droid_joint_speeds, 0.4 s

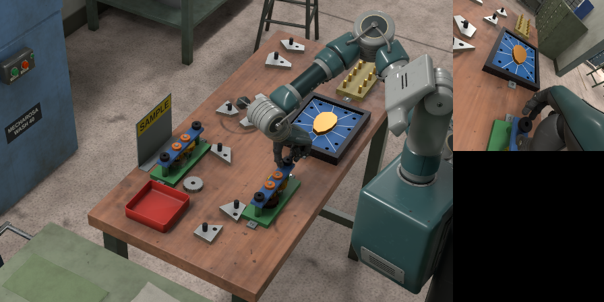R joints 115 25 -119 111 -76 103 -5, 436 -117 87, -1 1 -100, -14 -99 -1, 32, tips 15 23 124, 24 71 125, 6 70 125, -10 40 65, -21 39 60. Torso joints 641. Base. Camera -361 1112 1347, 48 -59 -65, -76 -65 3

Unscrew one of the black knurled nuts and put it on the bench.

[-0.09, 0.09, -0.08, -0.58, 0.94, -0.09, 1.33, 0.66, 0.000, 0.000, 0.000, 0.000, 0.000, 0.000, 0.000, 0.000, 0.000, 0.000, 0.000, 0.000, 0.000, 0.000, 0.000, -0.002, 0.000, 0.000, 0.000]
